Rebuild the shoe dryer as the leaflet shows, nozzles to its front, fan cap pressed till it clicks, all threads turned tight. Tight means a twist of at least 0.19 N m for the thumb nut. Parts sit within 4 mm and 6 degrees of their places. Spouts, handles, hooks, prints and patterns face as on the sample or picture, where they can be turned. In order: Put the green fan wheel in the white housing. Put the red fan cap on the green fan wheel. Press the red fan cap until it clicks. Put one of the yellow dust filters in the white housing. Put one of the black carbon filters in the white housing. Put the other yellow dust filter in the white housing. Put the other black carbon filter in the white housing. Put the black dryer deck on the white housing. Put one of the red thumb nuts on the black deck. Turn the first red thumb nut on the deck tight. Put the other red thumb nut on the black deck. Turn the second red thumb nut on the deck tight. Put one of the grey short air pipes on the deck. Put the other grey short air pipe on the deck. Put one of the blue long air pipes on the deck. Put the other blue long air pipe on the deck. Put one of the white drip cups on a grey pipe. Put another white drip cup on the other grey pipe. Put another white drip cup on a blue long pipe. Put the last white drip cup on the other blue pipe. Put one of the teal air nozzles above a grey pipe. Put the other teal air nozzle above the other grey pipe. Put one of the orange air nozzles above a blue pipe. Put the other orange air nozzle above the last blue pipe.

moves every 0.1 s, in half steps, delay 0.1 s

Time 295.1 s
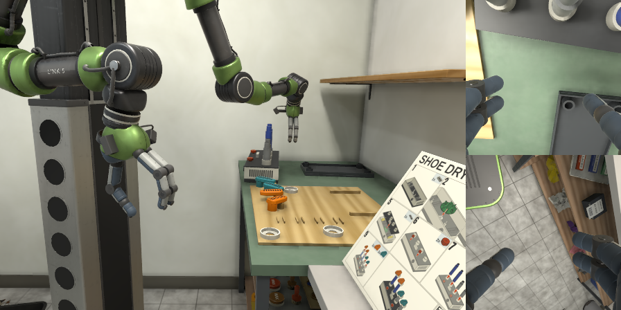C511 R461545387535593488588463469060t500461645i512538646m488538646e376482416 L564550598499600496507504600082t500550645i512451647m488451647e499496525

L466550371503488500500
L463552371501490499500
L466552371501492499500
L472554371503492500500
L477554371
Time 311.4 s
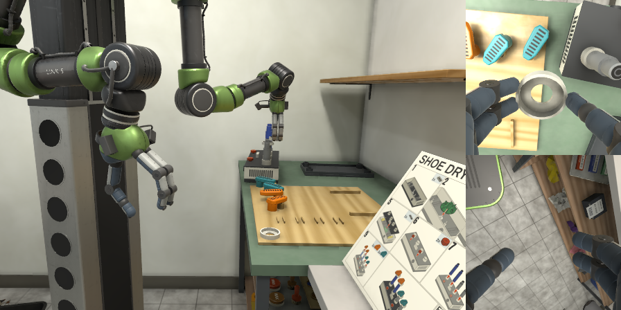C511 R461545387535593488588463469060t500461645i512538646m488538646e376482416 L540540569501600499502501600046t500531645i512468646m488468647e472504502

L469506623
L477522587503506500500
L487532550
L494528519
L499516504
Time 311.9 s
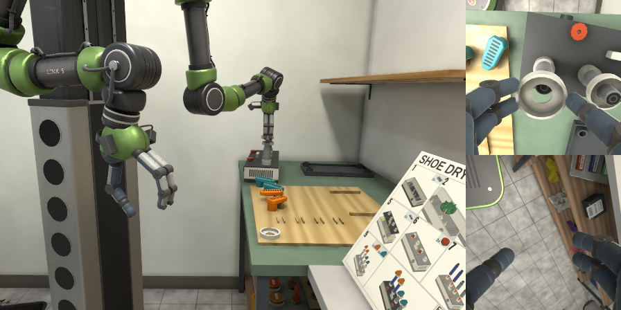C511 R461545387535593488588463469060t500461645i512538646m488538646e376482416 L536544587500600500506500600046t500531645i512468646m488468647e477503508

hold
hold
hold
L500504497
L500508497500500497500
L500508497
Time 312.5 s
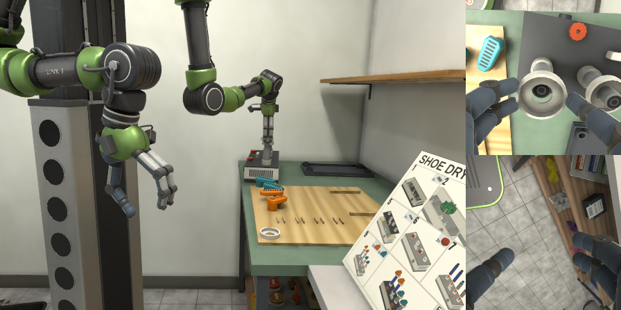C511 R461545387535593488588463469060t500461645i512538646m488538646e376482416 L536545587500600500506500600046t500531645i512468646m488468647e477503507

L499506499
L500506500
L500510500
L500518500
L499526499
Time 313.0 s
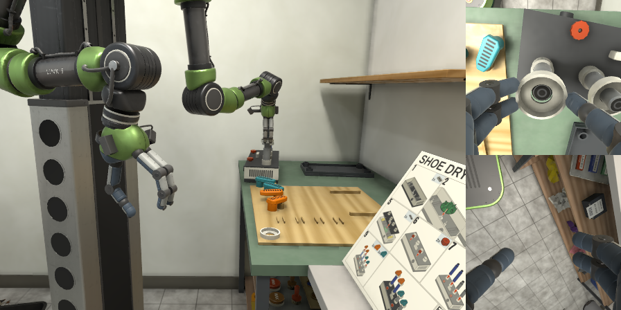C511 R461545387535593488588463469060t500461645i512538646m488538646e376482416 L536547587501600500506500600046t500531645i512468646m488468647e476503507

L499530499
L499530499
L499522499
hold
hold
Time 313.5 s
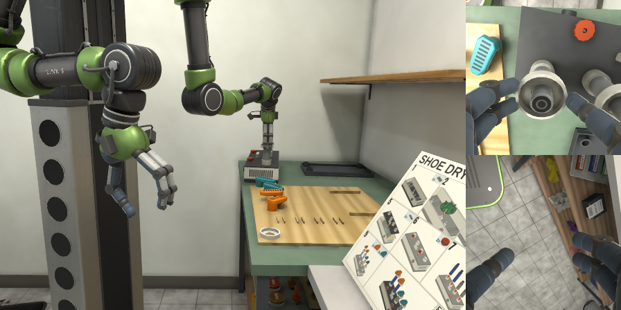C511 R461545387535593488588463469060t500461645i512538646m488538646e376482416 L536552587501600500506500600046t500531645i512468646m488468647e476504506

hold
Lt500496500i500503500m500503500
L500498500t500499500i500500501m500500501
Lt500502500i500498500m500498500
L500494500t500503500i500497500m500497500
L499482499t500504500i500496500m500496500
L500462497t500508500i500493500m500493500
L501434487t500516500i500485500m500485500
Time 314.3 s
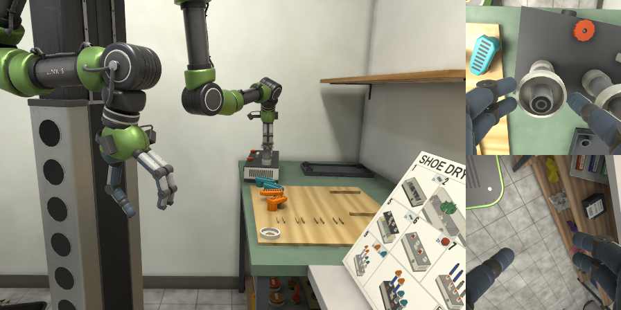C511 R461545387535593488588463469060t500461645i512538646m488538646e376482416 L536550587501600500506500600055t500536645i512463647m488464647e476504507

L502414472500498500500i500488500
L503420435499496501500t500510500
L504442398499494501500
L506470372499494501500
L505488361499494501500i500499500
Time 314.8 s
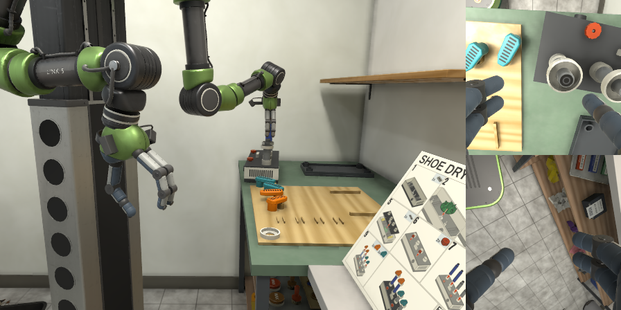C511 R461545387535593488588463469060t500461645i512538646m488538646e376482416 L537537576501600500504500600081t500550645i512452647m488451647e474504504

L504502357
L502514358499498501500
L499524358499502501500
L495530360499504501500
L491538362499506501500
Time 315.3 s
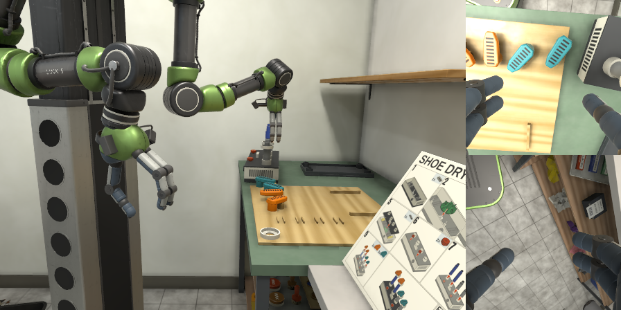C511 R461545387535593488588463469060t500461645i512538646m488538646e376482415 L538539547500600500502500600082t500550645i512451647m488451647e462503496

L488544365499508501500
L486550368499510501500
L481556369499514501500
L480558371497516500500
L477560371497520500500
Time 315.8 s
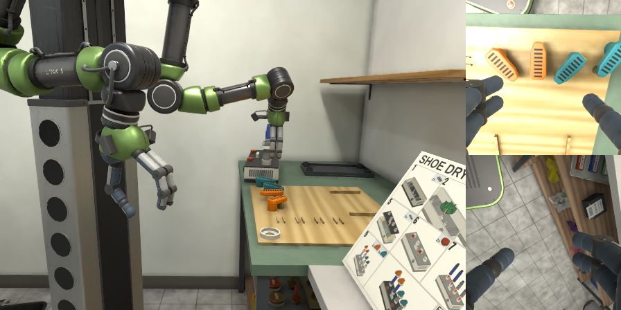C511 R461545387535593488588463469060t500461645i512538646m488538646e376482416 L535548519499600501509499600082t500550645i512451647m488451647e449502499

L477558371497522500500
L479556369497524500500
L480552368497526500500
L481550366497526500500
L480548365497526500500
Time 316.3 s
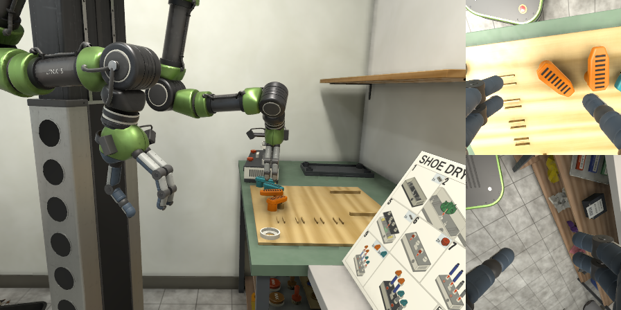C511 R461545387535593488588463469060t500461645i512538646m488538646e376482416 L530560490500600501526499596082t500550645i512451647m488451647e449501511

L481544364497526500500
L480542362497524500500
L481542364497522500500
L481546369497516500500
L484550385499512499500
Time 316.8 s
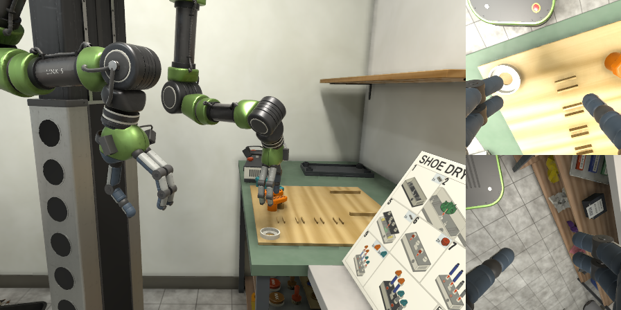C511 R461545387535593488588463469060t500461645i512538646m488538646e376482416 L526569462500600501541499591082t500550645i512451647m488451647e462503510

L488552418499508501500
L492550455
L496536483499502501500
hold
hold
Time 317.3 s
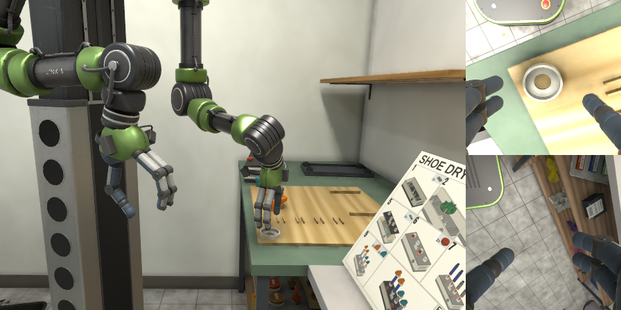C511 R461545387535593488588463469060t500461645i512538646m488538646e376482416 L525578452500600501545499589082t500550645i512451647m488451647e467504504

hold
L500500500
hold
L500508500t500495500i500504500m500504500
L503522500
L503534500t500495500i500504500m500504500
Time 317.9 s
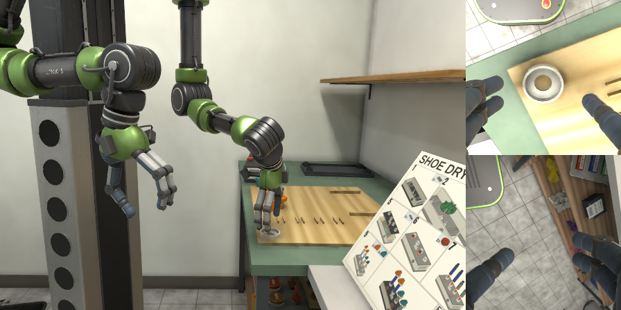C511 R461545387535593488588463469060t500461645i512538646m488538646e376482416 L525579452500600500545500589077t500547645i512453647m488453647e468504504

L501542501t500495500i500505500m500504500
L500538500t500495500i500505500m500504500
L499528501t500495500i500505500m500505500
L500516500t500495500i500505500m500505500
Lt500495500i500505500m500505500
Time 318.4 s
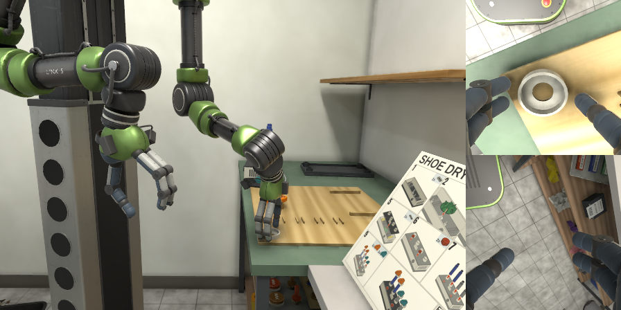C511 R461545387535593488588463469060t500461645i512538646m488538646e376482416 L525586452500600500545500589064t500540645i512460647m488459647e469504502

Lt500495500i500505500m500505500
L499500501t500495500i500505500m500505500
Lt500495500i500505500m500505500
L499502501t500495500i500505500m500505500
Lt500495500i500505500m500505500
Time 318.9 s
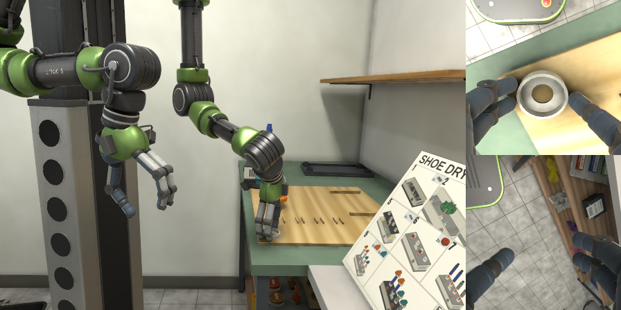C511 R461545387535593488588463469060t500461645i512538646m488538646e376482416 L525586452500600500545500589050t500533646i512466647m488465647e469504502

Lt500498500i500501500m500505500
Lt500501500m500506500
Lm500502500
L501494501t500496499i500504499m500503499
L500476503t500491498i500506499m500505499
L502456518500498500500t500490498i500507499m500505499
L504440549500494500500m500505499
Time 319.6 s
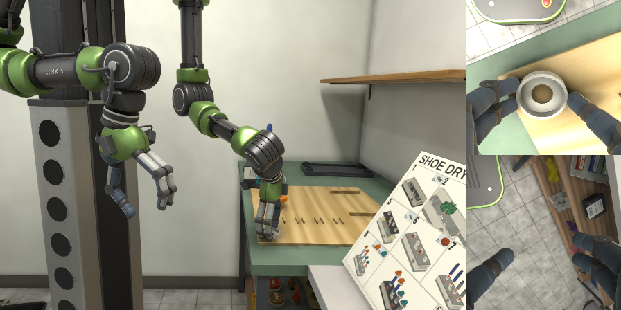C511 R461545387535593488588463469060t500461645i512538646m488538646e376482416 L525585452500600500545500589047t500532645i512467647m488468647e468504503

L507434585500490500500m500506499
L506436612500484500500
L509440627500480500500
L510444634501476499500
L512448635501472499500
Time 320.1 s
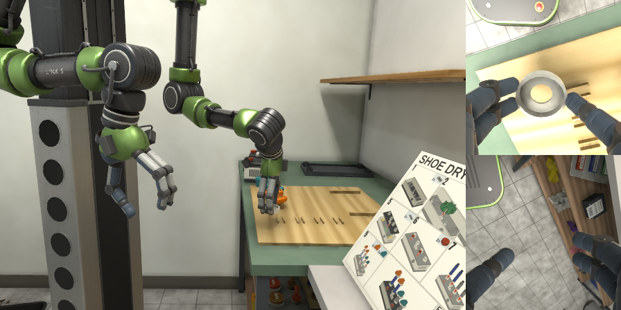C511 R461545387535593488588463469060t500461645i512538646m488538646e376482416 L526573468500600500538501593046t500531645i512467647m488468647e459503511

L512450635501470499500
L512452635501468499500
L512450635503466500500
L515450635503466500500
L517450635503468500500
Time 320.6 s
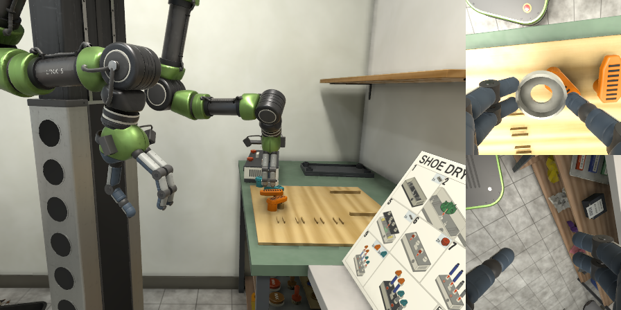C511 R461545387535593488588463469060t500461645i512538646m488538646e376482416 L529561499500600499515501599046t500531645i512467647m488468647e444500507

L520450635503470500500
L520448635503474500500
L520446635503478500500
L523446635503482500500
L526444635503486500500
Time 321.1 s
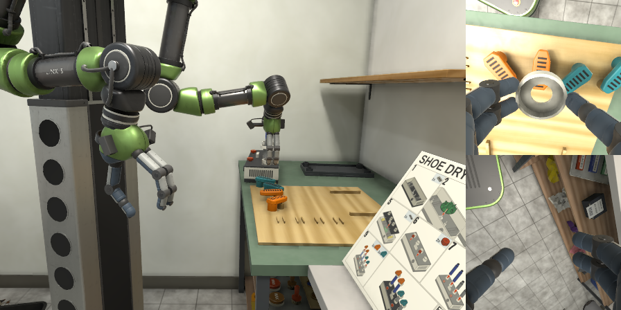C511 R461545387535593488588463469060t500461645i512538646m488538646e376482416 L533551526500600499495501600046t500531645i512467647m488468647e450502497

L527444633503490500500
L527444633
L529444635
L529446635
L526448635
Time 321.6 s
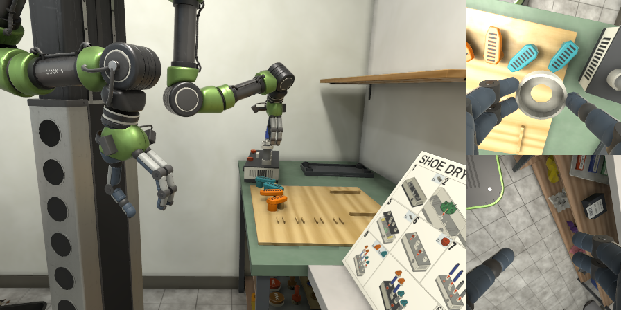C511 R461545387535593488588463469060t500461645i512538646m488538646e376482416 L538539554500600500490500599046t500531645i512467647m488468647e467504499

L524452636500504500500
L522454636500506500500
L519460639501508499500
L516464639503510500500
L513470640503512500500
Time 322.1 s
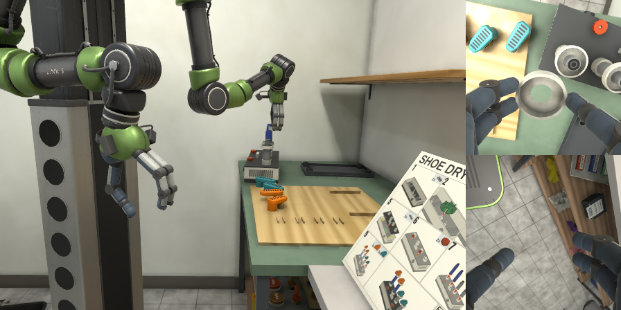C511 R461545387535593488588463469060t500461645i512538646m488538646e376482416 L543530582500600499493501600046t500531645i512467647m488468647e484502513

L512476641503512500500
L509482641501514499500
L505486643501514499500
L502490643501516499500
L501494644503516500500
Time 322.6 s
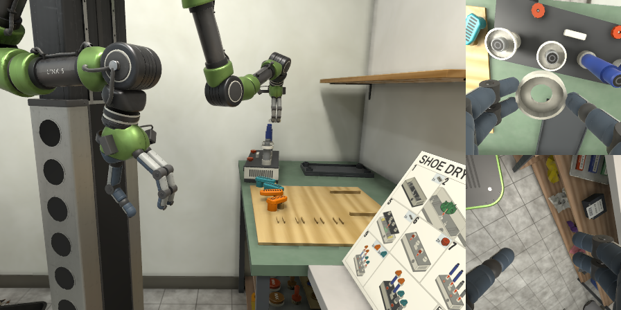C511 R461545387535593488588463469060t500461645i512538646m488538646e376482416 L545526612500600499502501600046t500531645i512467647m488468647e494495532

L499500643503516500500
L501502642503518500500
L502506637501518499500
L502512632501518499500
L501522606501514499500
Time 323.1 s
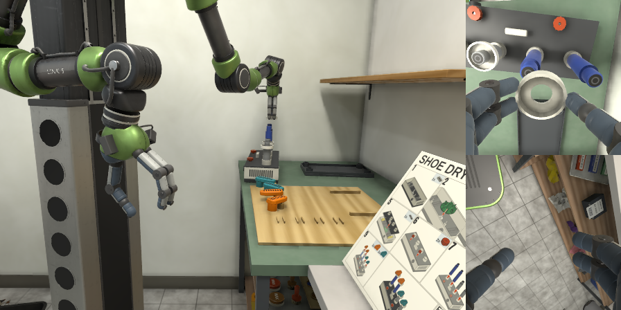C511 R461545387535593488588463469060t500461645i512538646m488538646e376482416 L546527642500600499515501599046t500531645i512467647m488468647e500482553

L499534567501510499500
L500534530
hold
L501508499
hold
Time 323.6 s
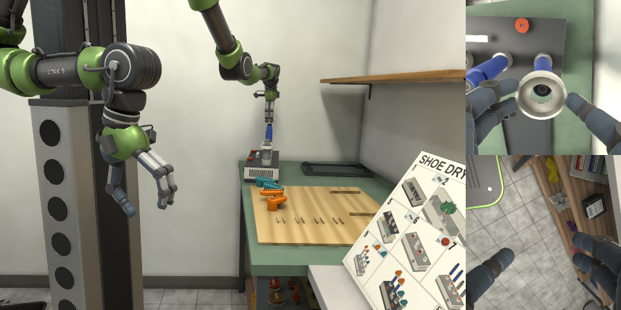C511 R461545387535593488588463469060t500461645i512538646m488538646e376482416 L546533653500600499520501598046t500531645i512467647m488468647e501475560

L500500497
hold
L499500499
L499504499501500501500
L500506500500500503500
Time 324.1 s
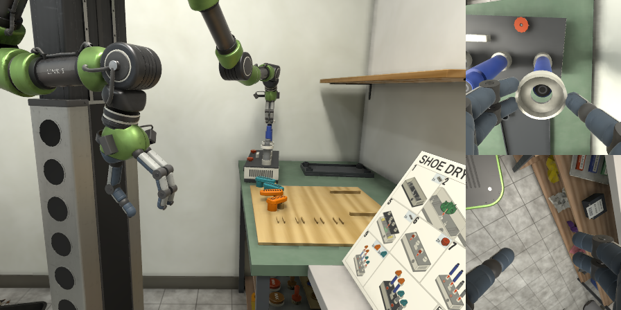C511 R461545387535593488588463469060t500461645i512538646m488538646e376482416 L546533653500600500520500598046t500531645i512467647m488468647e502476560

L500506500
L500504500
L499506499
L499510499
L499518499
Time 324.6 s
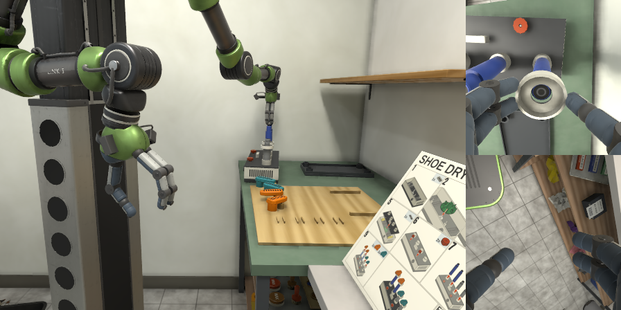C511 R461545387535593488588463469060t500461645i512538646m488538646e376482416 L546535654499600500520501598046t500531645i512467647m488468647e502475560

L499524499
L499528499
L500528497
L500520497
hold
